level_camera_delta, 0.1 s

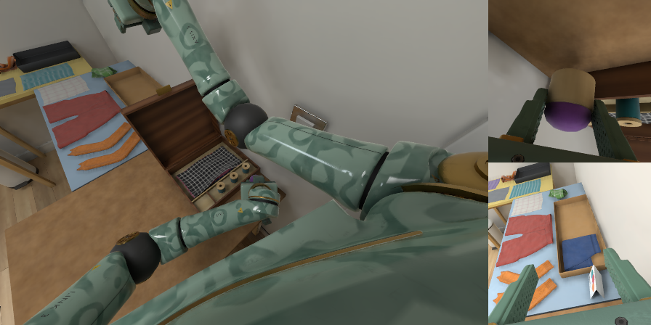R -275 142 537, -60 47 64, 73 0 68, 73. L 44 547 287, -2 74 67, -100 0 -3, 48. Base. Camera 619, 0 82 57, 100 0 0

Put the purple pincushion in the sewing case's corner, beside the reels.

R500500500 L485488489500504500498 B500500500
